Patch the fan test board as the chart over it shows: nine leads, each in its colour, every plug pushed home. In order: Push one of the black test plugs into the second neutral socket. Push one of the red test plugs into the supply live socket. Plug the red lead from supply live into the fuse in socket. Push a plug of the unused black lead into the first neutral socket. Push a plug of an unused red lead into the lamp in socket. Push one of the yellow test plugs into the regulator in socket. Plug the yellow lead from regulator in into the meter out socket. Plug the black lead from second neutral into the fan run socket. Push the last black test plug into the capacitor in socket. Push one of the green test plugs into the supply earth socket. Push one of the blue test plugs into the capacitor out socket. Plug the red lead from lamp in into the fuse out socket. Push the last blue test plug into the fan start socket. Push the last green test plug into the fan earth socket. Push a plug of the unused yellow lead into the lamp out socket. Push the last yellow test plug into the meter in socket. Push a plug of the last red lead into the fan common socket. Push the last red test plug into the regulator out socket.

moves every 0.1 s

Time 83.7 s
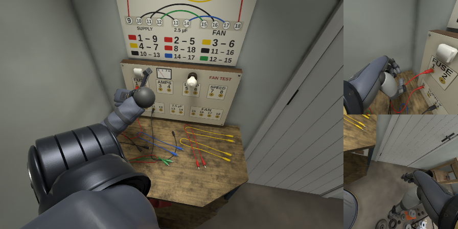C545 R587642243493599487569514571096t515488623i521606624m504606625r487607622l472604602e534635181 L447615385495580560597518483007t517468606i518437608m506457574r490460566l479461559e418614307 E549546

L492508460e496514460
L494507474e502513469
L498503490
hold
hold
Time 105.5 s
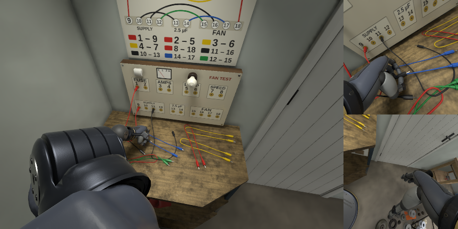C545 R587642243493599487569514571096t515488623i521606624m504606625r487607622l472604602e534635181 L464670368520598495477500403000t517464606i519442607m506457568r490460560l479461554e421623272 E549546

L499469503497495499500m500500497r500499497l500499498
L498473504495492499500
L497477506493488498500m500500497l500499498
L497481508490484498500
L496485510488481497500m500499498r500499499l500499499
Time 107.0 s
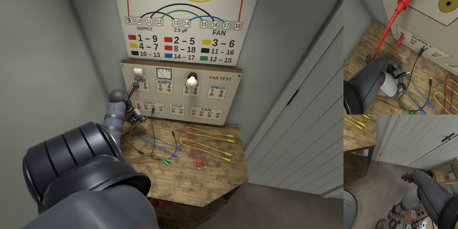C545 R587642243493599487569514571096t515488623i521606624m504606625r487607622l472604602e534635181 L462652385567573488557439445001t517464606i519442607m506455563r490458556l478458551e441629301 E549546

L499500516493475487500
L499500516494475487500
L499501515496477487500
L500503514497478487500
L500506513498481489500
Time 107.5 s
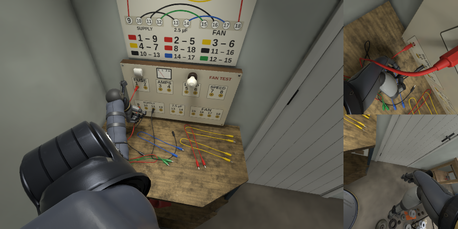C545 R587642243493599487569514571096t515488623i521606624m504606625r487607622l472604602e534635181 L462652395583554515556420478001t517464606i519442607m506455563r490458556l478458551e452629306 E549546

L500509513498484491500
L501512513499488493500
L501514512499490494500
L501515512
L502515512
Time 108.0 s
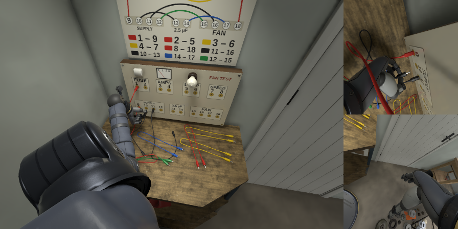C545 R587642243493599487569514571096t515488623i521606624m504606625r487607622l472604602e534635181 L463658402584544531549413491001t517464606i519442607m506455563r490458556l478458551e458629308 E549546

L501509508
L500505503
L500501501
hold
hold
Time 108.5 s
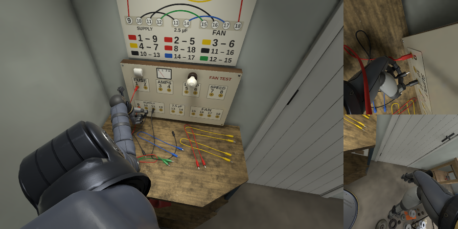C545 R587642243493599487569514571096t515488623i521606624m504606625r487607622l472604602e534635181 L463660404584545531549413491001t517464606i519442607m506455563r490458556l478458551e458628310 E549546

hold
hold
hold
L500500505499501500500t502489494i502512494r500499500
L499499510498502500500t502487493i502513493
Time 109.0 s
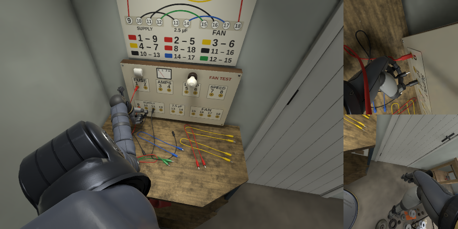C545 R587642243493599487569514571096t515488623i521606624m504606625r487607622l472604602e534635181 L463661405584545531549413492000t517464605i521442607m506455563r490458556l478458551e458628311 E549546

L499499510
L500498507
L501499504
L501498504
L500497504
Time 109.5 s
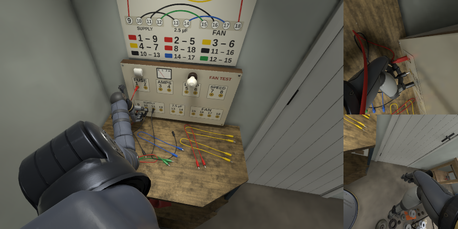C545 R587642243493599487569514571096t515488623i521606624m504606625r487607622l472604602e534635181 L463660408584545529549413492000t517464605i518443607m506455563r490457556l478458551e457626314 E549546

R500500500 L498496504
L496495504
L496495504
L498495505501499500500
L499496506502498500500
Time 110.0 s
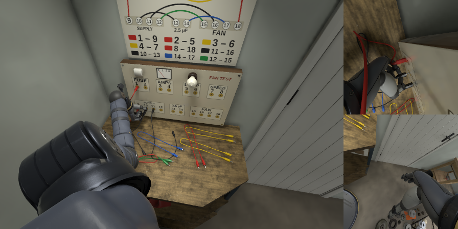C545 R587642243493599487569514571096t515488623i521606624m504606625r487607622l472604602e534635181 L462659409584545530549413493000t517464606i518443607m506455563r490457556l478458551e456625316 E549546

R500500501
L500498505
L500498505501500501500
hold
hold
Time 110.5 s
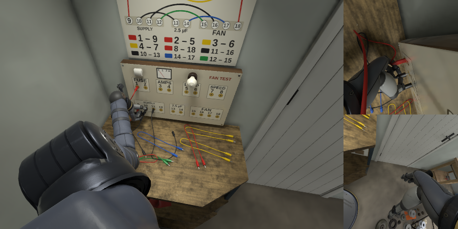C545 R587642243493599487569514571096t515488623i521606624m504606625r487607622l472604602e534635181 L462659410584544532549413493000t516464606i518443607m506455563r490457556l478458551e457626316 E549546

L500497507502499500500t503484491i503515491
L500497510503497500500t504478486i504520486
L501498511503496500500t504477485i505521485
L501497513503496500500
L502497515504497500500
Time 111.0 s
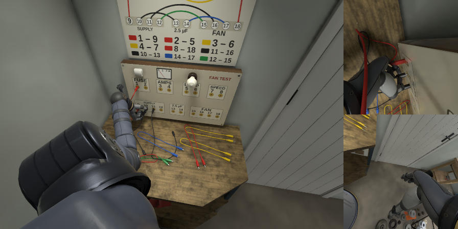C545 R587642244493599487569514571096t515488623i521606624m504606625r487607622l472604602e534635182 L462659412582543538549413494000t514463605i518442607m506455563r490457556l478458551e459626316 E549546

L503498516504497500500
L503498516
hold
L502498515
hold
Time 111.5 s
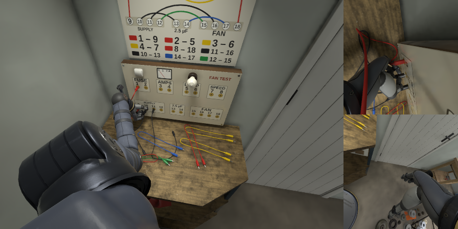C545 R587642244493599487569514571096t515488623i521606624m504606625r487607622l472604602e534635182 L462659414581542542549413494000t511463604i518442607m506455563r490457556l478458551e460626316 E549546

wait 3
L502498514
hold
hold
L501499508t509479487i505522485
L501500502t509482490i504519488m500500501r500500501l500500501
L500501497t507493496i502509494m500501505r500502504l500500503
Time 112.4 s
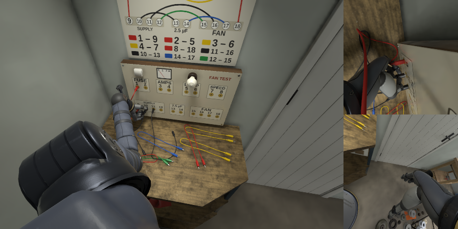C545 R587642243493599487569514571096t515488623i521606624m504606625r487607622l472604602e534635181 L462659412580542542549413493000t512463605i518442608m506455563r490457556l478458551e460627314 E549546

L499501492t506503501i500498499m500502508r500502508l501502506
L499502488t504505501i499495500m500500506r500501504l501503507
L498503484t503505502i499494501m500500503r500500502l501502505
L498502487t500504501m500500502r500500503
L499501494i500499500m500500502l500500501
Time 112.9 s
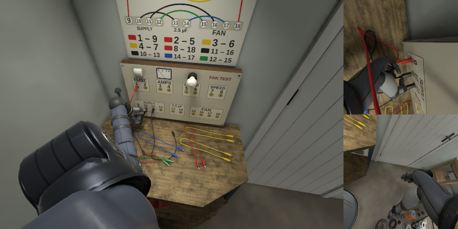C545 R587642243493599487569514571096t515488623i521606624m504606625r487607622l472604602e534635181 L461660406581542542549413492008t518469607i518437608m506456571r490459563l479461559e460629308 E549546

Lt499500500m500500502r500500504
Lm500500502r500501504
L501500500t500498499m500500502
R500500499 Lm500500502
hold
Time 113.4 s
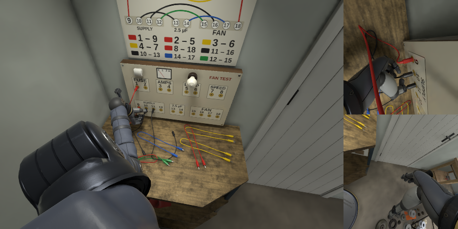C545 R587642243493599487569514571096t515488623i521606624m504606625r487607622l472604602e534635180 L461660406581542541549413492007t517469607i518437608m506457573r490460568l478461559e460629307 E549546

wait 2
Lr500500499
L499500500
Lt500496500i501505500r500499498
L500499501
Li500505500
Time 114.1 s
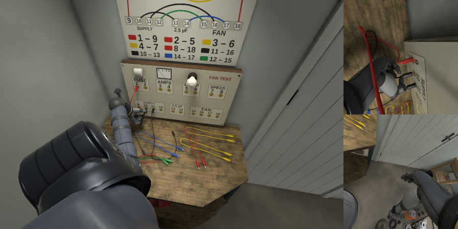C545 R587642243493599487569514571096t515488623i521606624m504606625r487607622l472604602e534635181 L461660406581542541549413492003t518466606i519440608m506457574r490460567l478461559e460629308 E549546

L500499501t500502500i500505500
Lt500503500i500505500
Li501505500
Li501505500
L500498501i501505499
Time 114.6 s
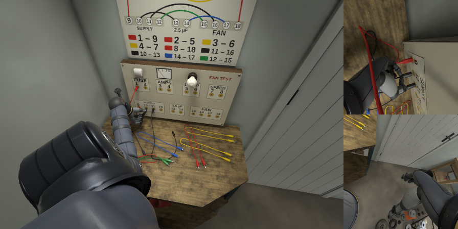C545 R587642243493599487569514571096t515488623i521606624m504606625r487607622l472604602e534635180 L461660406581542541549413492002t517468606i519447608m506457574r490459566l478461559e460629308 E549546

L500496502t500499500i500501499
L500496503t501493498i501506496m500500498r500500498l501500499
L501497505t502487494i502511492m500500497r500500497l501500497
L501497507t502482490i503516488
L502497510t503481488i504519486m500500497r500500497l501500497
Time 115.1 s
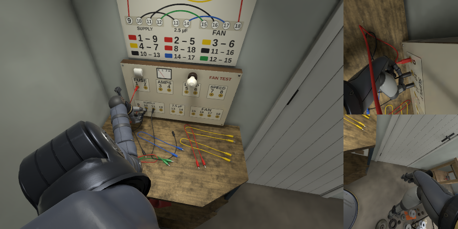C545 R587642243493599487569514571096t515488623i521606624m504606625r487607622l472604602e534635181 L461659407581542541549413492000t517465606i519447608m506456572r490460564l479461557e460629310 E549546

L502497512t503481489m500500497r500500497l501499498
L502496515m500500497l501499498
L502495518m500500497r500500497l500500498
L502494518i504518488m500500497l500500498
L502493518
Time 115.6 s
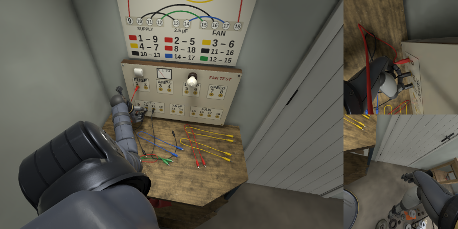C545 R587642243493599487569514571096t515488623i521606624m504606625r487607622l472604602e534635182 L462660410581542541549413494000t516463605i519448607m506456568r490460560l479460554e460628313 E549546

L501494517m500500497r500499497l500499498
hold
hold
Lm500500497r500499499l500499499
hold
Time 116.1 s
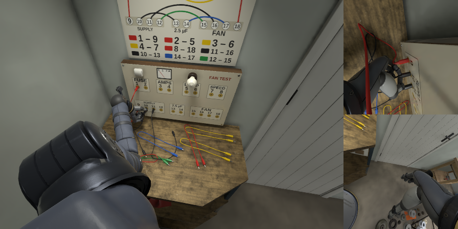C545 R587642244493599487569514571096t515488623i521606624m504606625r487607622l472604602e534635182 L462660410581542541549413494000t516463604i519448607m506455564r490458557l478459551e460628313 E549546

L501495513t504485491i504517489
L501498506501500500500t503492496i502508495m500500502r500501502l500501501
L497498497500502500500t502501501i499496499m500501504r500501504l501502506
L487494488500506502500t502506503i499490501m500501509r500501508l501502508
R500500501 L481490479501512504500t501506503i499489501m500501506r500501508
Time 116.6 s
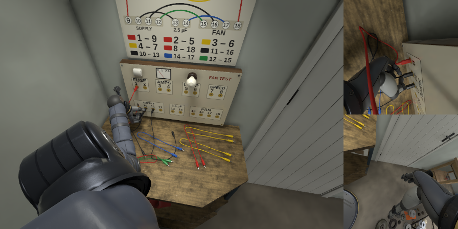C545 R587642243493599487569514571096t515488623i521606624m504606625r487607622l472604602e533635180 L458658405582544538550414491002t518466607i518442607m507457569r490460563l479461557e458628309 E549546

L484487473502518506500t500505500i499492501
L493489472503523508500t500502499i500497500m500500502e475502487
L502491473504526509500t500500499i500501500m500500504e477501486
R501500500 L510492475504527508500i500501500e481501487
L515492476505528508500
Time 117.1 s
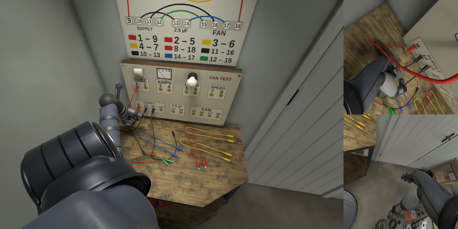C545 R587642243493599487569514571096t515488623i521606624m504606625r487607622l472604602e534635180 L458653390584555504552423463007t518469606i518437608m506457574r490460566l479461559e447629302 E549546

L519492475507529508500
L522492474508529507500
L524493475508528506500
L525492476508528506500
L525492476509528505500
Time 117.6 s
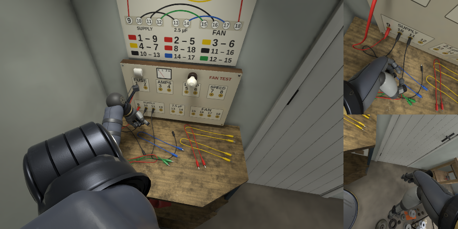C545 R587642243493599487569514571096t515488623i521606624m504606625r487607622l472604602e534635181 L470650376569567472532437429007t518469606i518437608m506457574r490460566l479461559e441630296 E549546

L524493475510528504500
L524493475510528503500
L525493475510529502500
L526493477510529500500
L528494480510528499500
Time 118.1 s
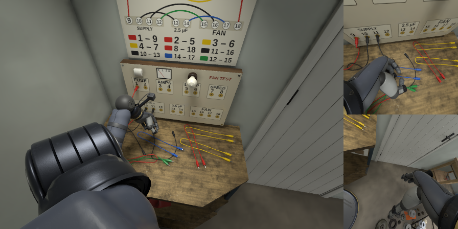C545 R587642243493599487569514571096t515488623i521606624m504606625r487607622l472604602e534635181 L481647363548576456496452412007t518469606i518437608m506457574r490460566l479461559e437630291 E549546

L529496482510528498500
L531497483510528497500
L532498485510528496500
L533500487509528496500
L534501489509528494500
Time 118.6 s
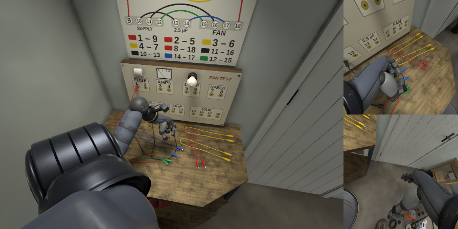C545 R587642243493599487569514571096t515488623i521606624m504606625r487607622l472604602e534635181 L498646353526583451444472422007t518469606i518437608m506457574r490460566l479461559e436629293 E549546

L535502489508528493500
L536502490508528492500
L535502490507527492500e516501515
L534503490506526492500
L531507490505524492500
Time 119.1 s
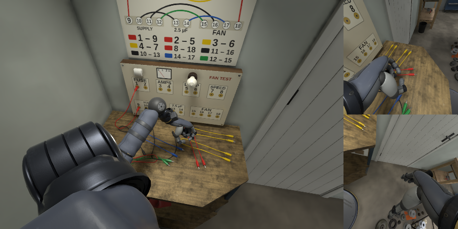C545 R587642243493599487569514571096t515488623i521606624m504606625r487607622l472604602e534635181 L516648348513587452410490458007t518469606i518437608m506457574r490460566l479461559e442629301 E549546

L526513492504521493500
L521519494503517494500
L516525496503513495500
L511532496502508497500
L507536497501505498500
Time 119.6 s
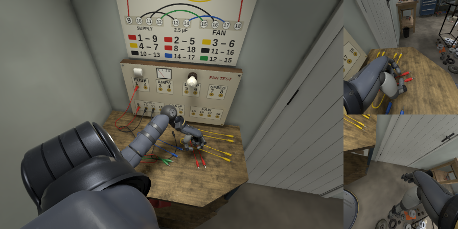C545 R587642243493599487569514571096t515488623i521606624m504606625r487607622l472604602e534635181 L525661345508588454402499482007t518469606i518437608m506457574r490460566l479461559e448629304 E549546

L503539499
L501535500
L499522500
L500508500
hold
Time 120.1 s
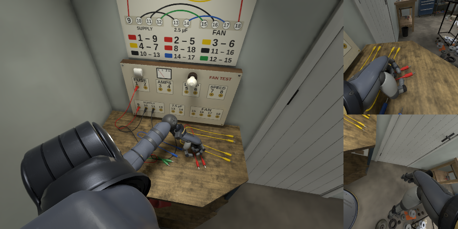C545 R587642243493599487569514571096t515488623i521606624m504606625r487607622l472604602e534635181 L526673345508588454401500483007t518469606i518437608m506457574r490460566l479461559e450630303 E549546

R500500500 L500500500
hold
hold
L504508492501500493500
L509515485503500486500
L508519484503500486500
